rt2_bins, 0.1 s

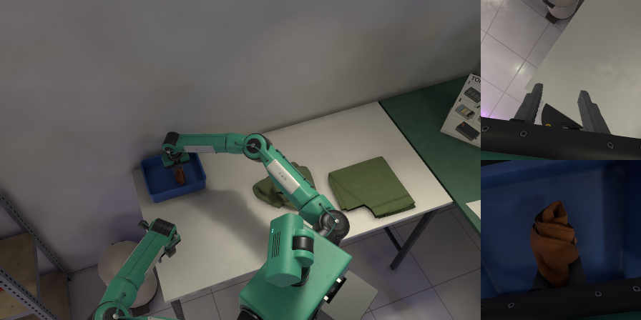R 793 -183 52, 1 0 -100, -49 -87 0, 16. L 497 160 175, 13 2 -99, -7 -100 -3, 49. Base. Camera -149 489 1650, 39 -45 -80, -77 -64 -1

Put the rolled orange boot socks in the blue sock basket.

0 126 125 125 132 126 127 233 128 128 128 128 128 128 140 128 128 128
